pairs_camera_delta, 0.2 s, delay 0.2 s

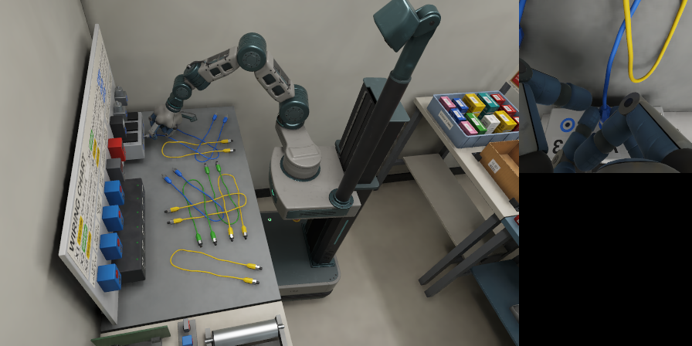R -411 -154 1416, -52 60 61, -47 40 -79, 32, tips 0 -31 128, -24 0 98, 0 20 154, -22 0 155. Base. Camera 1916, 10 -63 -77

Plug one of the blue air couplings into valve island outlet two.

position x=-3 y=+0 z=-1 rotation rx=+0.0 ry=-0.1 rz=-0.1 grip=-15 thumb thumb_x=+0 thumb_y=+0 thumb_z=+0 index index_x=+0 index_y=+0 index_z=+0 middle middle_x=+0 middle_y=-10 middle_z=-5 ring ring_x=+11 ring_y=+0 ring_z=-6 | base forward=+0 left=+0 turn_left=+0.0
